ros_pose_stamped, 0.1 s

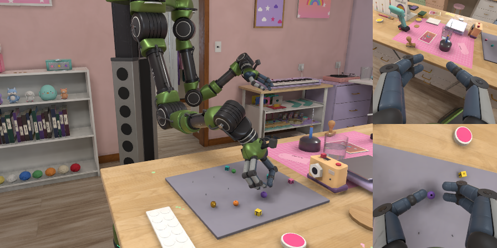R 600 -571 46, 37 -43 -82, -52 -83 20, 27, tips 0 -22 130, 12 21 131, -12 22 131. L 538 136 226, 75 -43 -50, -50 -87 0, 44, tips 0 31 145, 12 -30 146, -12 -30 146. Base. Camera 635 -1369 467, -31 91 -28, 95 32 -2
right_pose: {position: {x: 0.6003, y: -0.5708, z: 0.0457}, orientation: {x: 0.924, y: -0.237, z: 0.246, w: 0.172}}
right_gripper: {position: 0.0267}
right_thumb: {thumb_x: 0.0000, thumb_y: -0.0224, thumb_z: 0.1296}
right_index: {index_x: 0.0115, index_y: 0.0212, index_z: 0.1307}
right_middle: {middle_x: -0.0115, middle_y: 0.0215, middle_z: 0.1306}
left_pose: {position: {x: 0.5380, y: 0.1360, z: 0.2263}, orientation: {x: 0.836, y: -0.224, z: 0.484, w: 0.130}}
left_gripper: {position: 0.0443}
left_thumb: {thumb_x: 0.0000, thumb_y: 0.0314, thumb_z: 0.1451}
left_index: {index_x: 0.0115, index_y: -0.0301, index_z: 0.1463}
left_middle: {middle_x: -0.0115, middle_y: -0.0299, middle_z: 0.1464}
base: {forward: 0.0000, left: 0.0000, turn_left: 0.000}

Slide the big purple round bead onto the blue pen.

right_pose: {position: {x: 0.6016, y: -0.5684, z: 0.0376}, orientation: {x: 0.924, y: -0.237, z: 0.246, w: 0.173}}
right_gripper: {position: 0.0270}
right_thumb: {thumb_x: 0.0000, thumb_y: -0.0220, thumb_z: 0.1293}
right_index: {index_x: 0.0115, index_y: 0.0216, index_z: 0.1310}
right_middle: {middle_x: -0.0115, middle_y: 0.0219, middle_z: 0.1306}
left_pose: {position: {x: 0.5380, y: 0.1360, z: 0.2263}, orientation: {x: 0.836, y: -0.223, z: 0.484, w: 0.130}}
left_gripper: {position: 0.0442}
left_thumb: {thumb_x: 0.0000, thumb_y: 0.0315, thumb_z: 0.1451}
left_index: {index_x: 0.0115, index_y: -0.0305, index_z: 0.1462}
left_middle: {middle_x: -0.0115, middle_y: -0.0304, middle_z: 0.1464}
base: {forward: 0.0001, left: 0.0001, turn_left: 0.000}
